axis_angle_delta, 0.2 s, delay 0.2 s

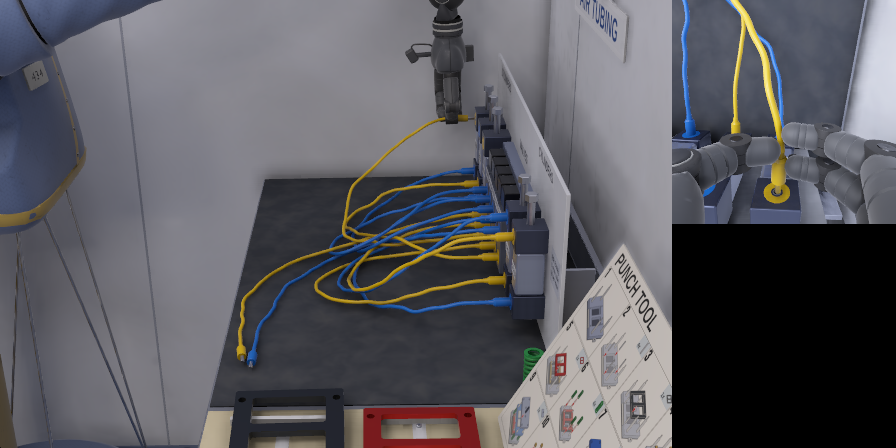R 907 221 167, 4 0 -100, -1 100 0, 2, tips 0 -15 158, 15 7 160, -15 12 160. Base. Camera 774 -1792 821, -5 91 -40, 100 4 -3

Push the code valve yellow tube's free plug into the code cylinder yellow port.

position: 0.6 0.0 -0.2; rotation: 0.06 -0.85 -0.52 0.1; gripper: 0.0; thumb: 0.0 0.4 -0.2; index: 0.0 -0.4 -0.2; middle: 0.0 -0.3 -0.2
